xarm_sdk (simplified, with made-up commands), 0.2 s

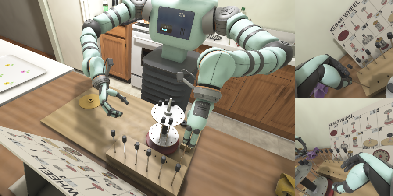R 571 28 151, -22 88 -43, 97 15 -18, 40, tips 13 13 105, 18 66 105, 3 66 105. L 618 277 198, 1 0 -100, -98 -18 -1, 7, tips 13 -29 105, 18 -48 106, 3 -49 106. Base. Camera 914 287 541, -71 -34 -62, -48 87 7
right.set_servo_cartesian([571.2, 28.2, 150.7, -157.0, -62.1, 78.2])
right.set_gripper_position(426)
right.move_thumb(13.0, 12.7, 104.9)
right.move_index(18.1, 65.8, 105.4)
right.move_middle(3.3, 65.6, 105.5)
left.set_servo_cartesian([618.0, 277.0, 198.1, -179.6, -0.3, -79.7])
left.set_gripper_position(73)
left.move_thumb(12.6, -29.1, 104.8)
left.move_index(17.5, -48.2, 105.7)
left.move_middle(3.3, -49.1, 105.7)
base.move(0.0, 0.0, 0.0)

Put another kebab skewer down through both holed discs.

right.set_servo_cartesian([571.1, 27.9, 150.7, -156.9, -62.1, 78.1])
right.move_thumb(13.1, 12.8, 104.9)
right.move_index(18.1, 66.4, 105.5)
right.move_middle(3.4, 65.6, 105.4)
left.set_servo_cartesian([609.3, 270.2, 246.2, -180.1, -0.1, -78.2])
left.set_gripper_position(0)
left.move_thumb(12.6, -32.6, 103.9)
left.move_index(17.4, -46.9, 105.3)
left.move_middle(3.5, -47.3, 104.9)
base.move(0.0, -0.1, 0.0)
